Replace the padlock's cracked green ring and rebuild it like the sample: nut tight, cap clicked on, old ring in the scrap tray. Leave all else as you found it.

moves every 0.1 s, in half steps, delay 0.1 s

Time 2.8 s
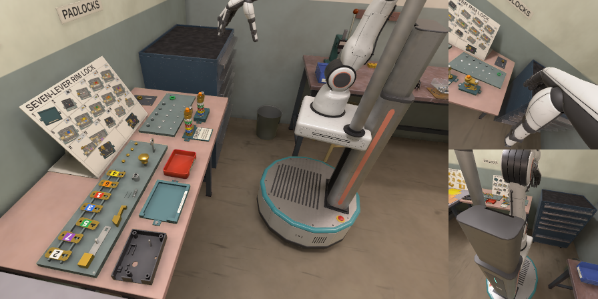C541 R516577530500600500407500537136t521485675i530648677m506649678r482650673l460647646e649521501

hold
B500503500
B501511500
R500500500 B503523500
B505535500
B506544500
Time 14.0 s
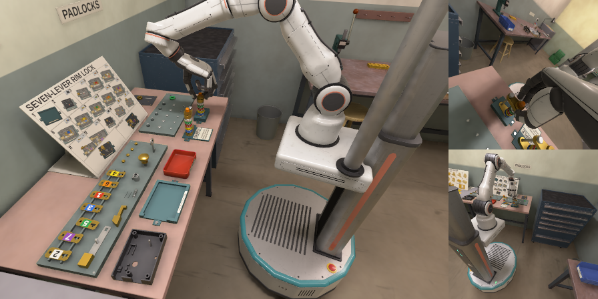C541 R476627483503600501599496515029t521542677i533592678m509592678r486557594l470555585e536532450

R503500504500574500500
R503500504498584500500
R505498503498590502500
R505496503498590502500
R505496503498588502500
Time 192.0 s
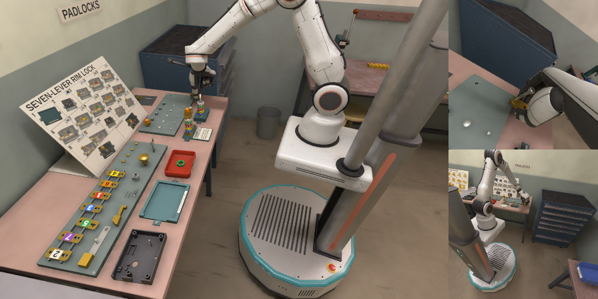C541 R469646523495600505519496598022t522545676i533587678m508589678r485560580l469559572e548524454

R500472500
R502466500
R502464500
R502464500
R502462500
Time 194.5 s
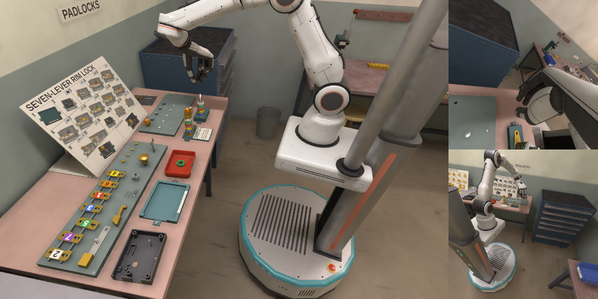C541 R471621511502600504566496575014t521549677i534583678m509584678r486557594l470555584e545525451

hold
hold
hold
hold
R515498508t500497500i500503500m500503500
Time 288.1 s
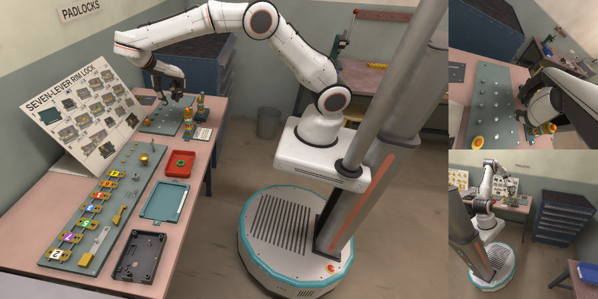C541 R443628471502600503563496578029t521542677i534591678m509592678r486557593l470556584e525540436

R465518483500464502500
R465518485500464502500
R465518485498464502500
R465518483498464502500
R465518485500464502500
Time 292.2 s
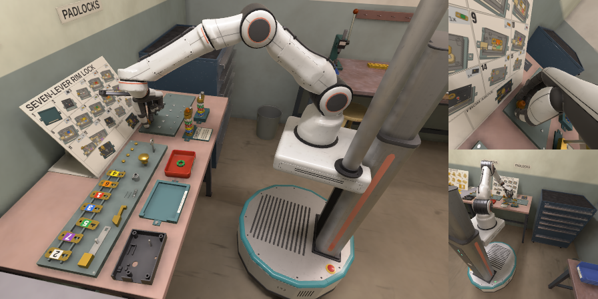C541 R419649461500600504492496600021t521545677i534588678m509587678r486557593l470556584e522544431

Rt501506498i499498499m500498499r500500496
Rt500506499i500496499m500497499r500500496l501501496
Rr500500496
Rr500501496l500501497
R504494501r500501496l500501497
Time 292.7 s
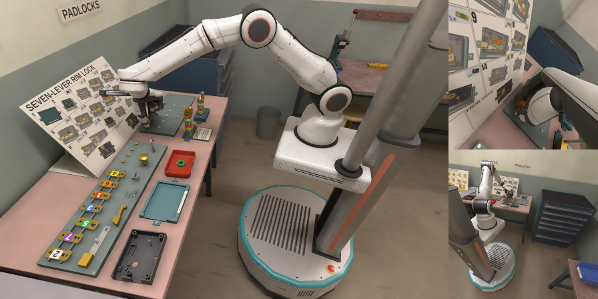C541 R419649461500600504492496600020t521546677i534587678m509587678r486557586l470557578e522544431

R504488501
R507478503500498500500r499501497l500501498
R515472506500494500500
R533466513500492500500t501507498i499497499r499502499
R552458520500488500500
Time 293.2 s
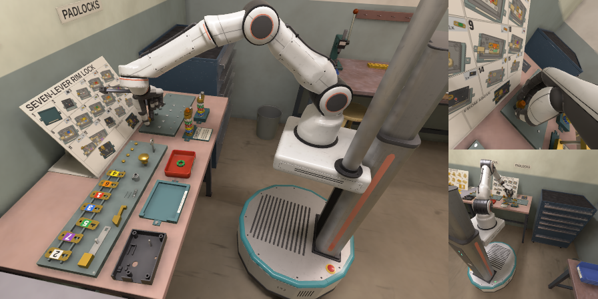C541 R422644462500600504489496599020t521546677i534587678m509587678r486558582l469558575e527538431

R565456526500484500500t501508498i499496499r500502499l500500499
R571458527500484500500m500496499r500502498l500501498
R573458527500484500500t501509498r500501498
R571458527500484498500i499495498
R571460527500484498500m500496498r500500499
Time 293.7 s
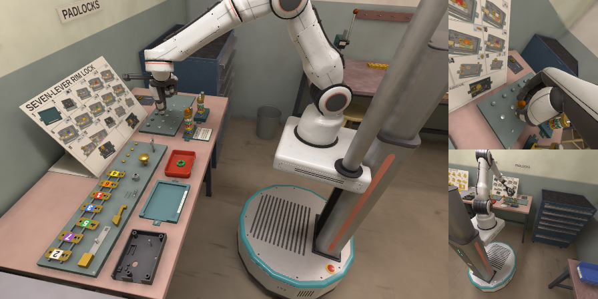C541 R439633469499600504474496596019t521547677i534588678m509587678r486561580l469559573e548521435

R571460527500484498500
R571460527500484500500
R573458527500484500500
R573462527500484498500
R574462529500484498500
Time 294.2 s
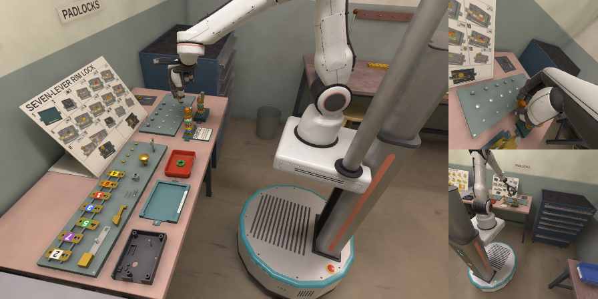C541 R458623476498600503459496591019t521546677i534587678m509586678r486561580l469559573e571511437

R574470529500484498500
R571478527500484500500
R556494521500488500500
R533510513500494498500
R515516506
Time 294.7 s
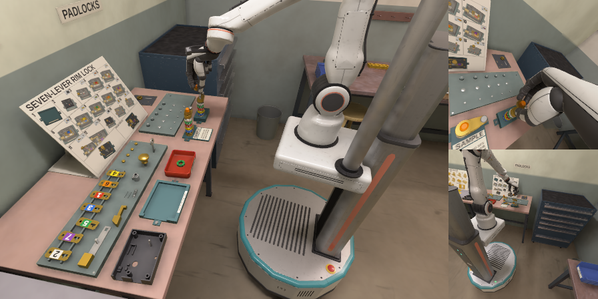C541 R475618482497600503447497584019t521546677i534587678m509586678r486561580l469559573e589508435

R504510501
Rt502506498i499497499m500498499
hold
R500498500500498500500r500500501l501499501
hold
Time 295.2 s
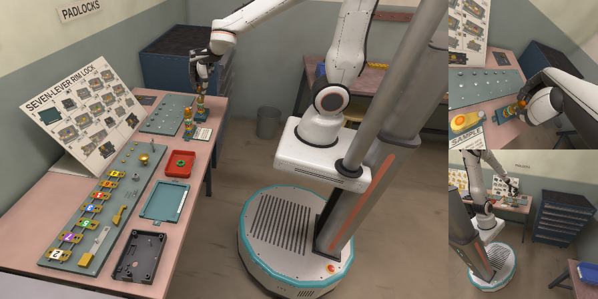C541 R476620483498600502446497584020t521546676i533588678m509587678r486561580l469559573e589508435

hold
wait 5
R500506502
R500514502
R502514500
R502510500
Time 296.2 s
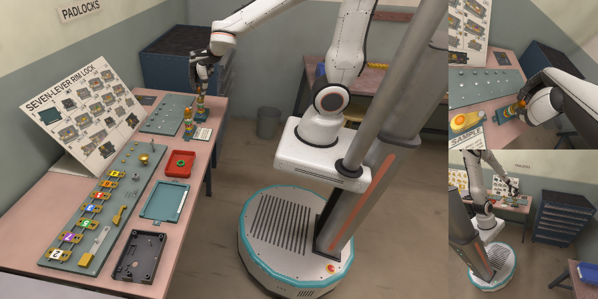C541 R476622483499600502446497584020t521546676i533588678m509587678r486561581l469558573e587508436

Rt500506498
hold
hold
hold
R500508502
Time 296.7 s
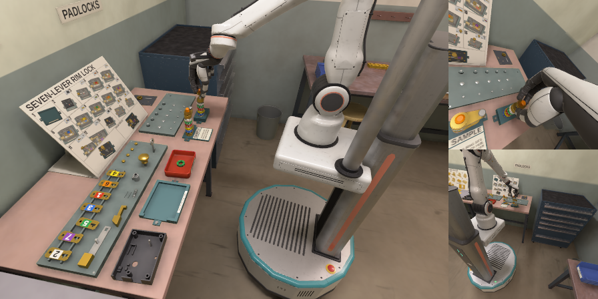C541 R476623483498600502446497584020t521546676i533588678m509587678r486561581l469558573e587508436

R502514502
R502514500
R502510500
hold
hold
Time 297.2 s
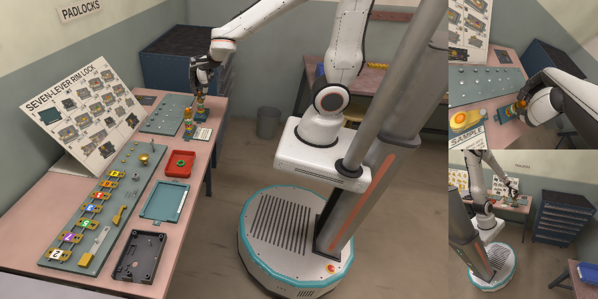C541 R476626483498600502446497584020t521546676i533588678m509587678r486561581l469558573e585508436

hold
R500500500500506500500t501508498m500497499
R500500500500516500500r499500499l500501500
R500500500500542500500l500501499
R500498500500570500500t501509498i500496499m500496499r500501499
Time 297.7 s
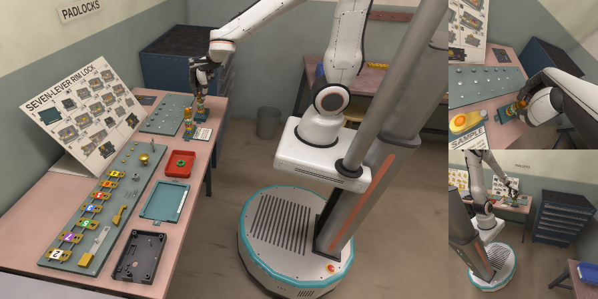C541 R476626483499600502454497589020t520546676i533588678m509587678r486560581l469559573e582509436

R498498500500586500500r500501499
R498498500500594500500t502510498i499495499m500495499
R498500500500602498500t502511497m500494498
R498500500500606498500t503511497
R500500502498608498500
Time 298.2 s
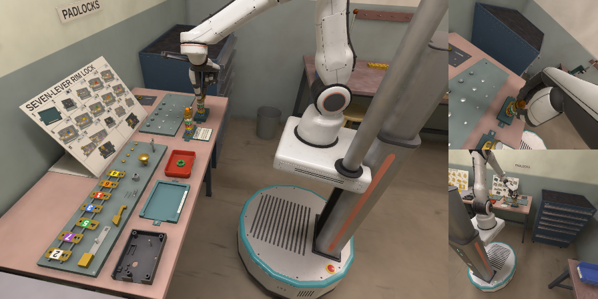C541 R476626483500600504538497592019t520546676i534587678m509587678r486561580l469559572e556516438

R500500502498608498500
R501500504498610498500
R501500504496608499500
R503500504496608501500
R503500504498608500500
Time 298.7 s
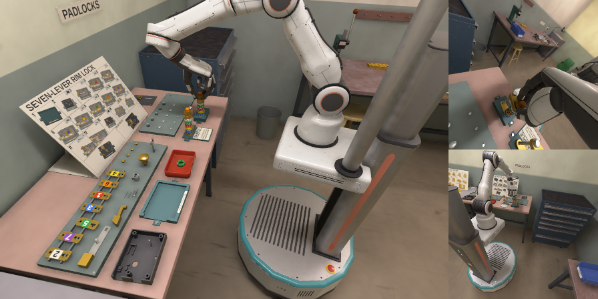C541 R475626483503600502599497515019t520546676i534587678m510587678r486561580l469559572e536531450

R503500504496608501500
R503500504496606503500
R505498503496604503500
R505498503496600503500
R505498503498574502500
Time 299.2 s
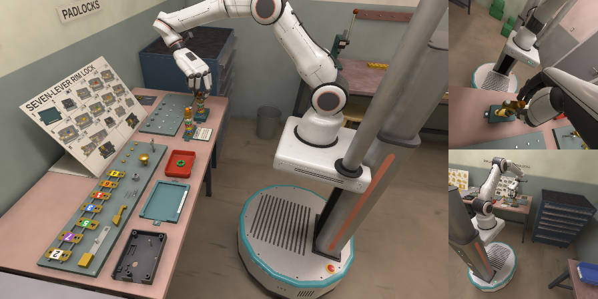C541 R475626483503600499566497425019t521546676i534587678m510586678r486561580l469559572e538534463

R502498502498534502500
hold
Rt502510498m499496498
Rt502508498i499497499
hold
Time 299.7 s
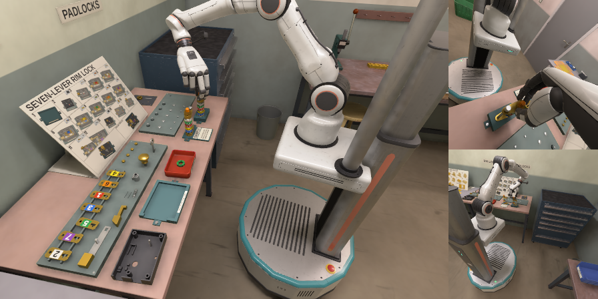C541 R475626484502600497546497411019t521546676i533587678m509586678r486561580l469559572e540533464

R504498499
hold
hold
Rt502508498m500497499
R502494498500490500500t501504499i500498499m500498499
